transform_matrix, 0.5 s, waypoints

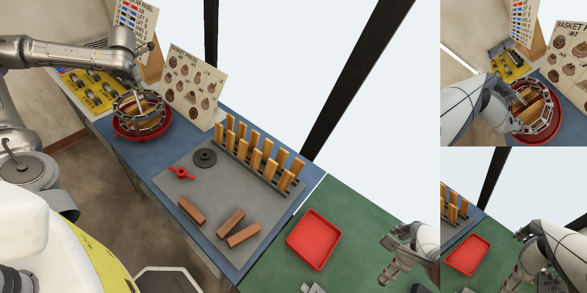R 558 -360 305, 0 0 -100, 100 0 0, 104, tips 9 -10 133, 25 112 135, 7 113 135, -11 113 131. L 496 564 269, 9 -13 -99, -2 -99 13, 35, tips 14 -25 134, 25 -76 136, 7 -77 135, -11 -43 71. Base. Camera 211 -175 782, 47 44 -77, 71 -70 3
right matrix: 0.000 1.000 -0.002 0.558 1.000 0.000 -0.001 -0.360 -0.001 -0.002 -1.000 0.305; gripper: 0.104; thumb: 0.009 -0.010 0.133; index: 0.025 0.112 0.135; middle: 0.007 0.113 0.135; ring: -0.011 0.113 0.131
left matrix: 0.996 -0.021 0.090 0.496 -0.008 -0.991 -0.134 0.564 0.092 0.133 -0.987 0.269; gripper: 0.035; thumb: 0.014 -0.025 0.134; index: 0.025 -0.076 0.136; middle: 0.007 -0.077 0.135; ring: -0.011 -0.043 0.071
base: 0.000 0.000 0.000

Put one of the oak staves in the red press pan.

right matrix: 0.000 1.000 -0.003 0.558 1.000 0.000 0.000 -0.360 0.000 -0.003 -1.000 0.305
left matrix: 0.820 -0.572 0.003 0.569 -0.570 -0.817 -0.094 0.451 0.057 0.076 -0.996 0.234; thumb: 0.015 -0.025 0.134; middle: 0.007 -0.076 0.135; ring: -0.011 -0.043 0.072
